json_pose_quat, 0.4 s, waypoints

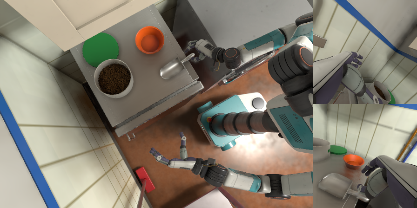R 140 -474 121, 43 -21 -88, 9 -96 27, 35, tips 15 23 122, 24 72 123, 6 73 123, -8 31 78, -18 32 70. L 470 -168 317, 0 -96 -26, -99 4 -13, 93, tips 20 20 118, 24 -117 111, 5 -107 122, -13 -105 120, -28 -102 98. Camera 478 -232 1207, -6 -10 -99, -87 50 0
{"right": {"position": [0.140, -0.474, 0.121], "rotation": [0.124, 0.967, 0.075, 0.210], "gripper": 0.035, "thumb": [0.015, 0.023, 0.122], "index": [0.024, 0.072, 0.123], "middle": [0.006, 0.073, 0.123], "ring": [-0.008, 0.031, 0.078], "little": [-0.018, 0.032, 0.070]}, "left": {"position": [0.470, -0.168, 0.317], "rotation": [0.401, 0.523, -0.598, 0.457], "gripper": 0.093, "thumb": [0.020, 0.020, 0.118], "index": [0.024, -0.117, 0.111], "middle": [0.005, -0.107, 0.122], "ring": [-0.013, -0.105, 0.120], "little": [-0.028, -0.102, 0.098]}}

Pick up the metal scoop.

{"right": {"position": [0.157, -0.482, 0.029], "rotation": [0.125, 0.967, 0.071, 0.210], "ring": [-0.008, 0.031, 0.077], "little": [-0.017, 0.032, 0.070]}, "left": {"rotation": [0.400, 0.524, -0.597, 0.457], "index": [0.024, -0.118, 0.111], "middle": [0.005, -0.107, 0.121], "ring": [-0.013, -0.105, 0.121]}}
